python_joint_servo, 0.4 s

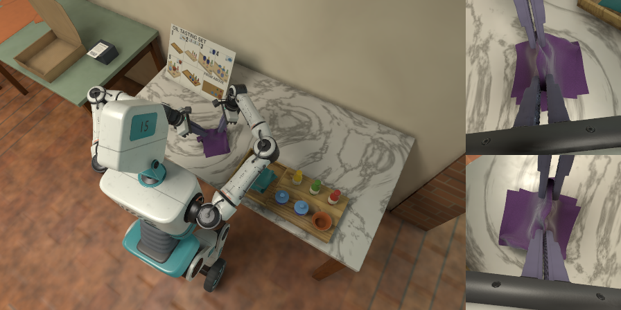R joints 105 18 -100 70 -52 85 -80, 480 -21 84, -25 29 -92, 76 65 0, 4. L joints 103 44 -93 128 -99 63 38, 427 41 84, 36 -41 -84, -76 -65 0, 10. Torso joints 224. Base. Camera -157 -509 1246, 40 28 -87, 47 -88 -6
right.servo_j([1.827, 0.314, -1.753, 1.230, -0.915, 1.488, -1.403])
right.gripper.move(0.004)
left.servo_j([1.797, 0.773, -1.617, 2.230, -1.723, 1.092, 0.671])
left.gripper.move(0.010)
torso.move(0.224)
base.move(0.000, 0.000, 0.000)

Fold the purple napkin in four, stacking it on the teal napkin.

right.servo_j([1.864, 0.304, -1.728, 1.210, -0.895, 1.534, -1.387])
right.gripper.move(0.005)
left.servo_j([1.795, 0.759, -1.616, 2.215, -1.724, 1.091, 0.670])
left.gripper.move(0.005)
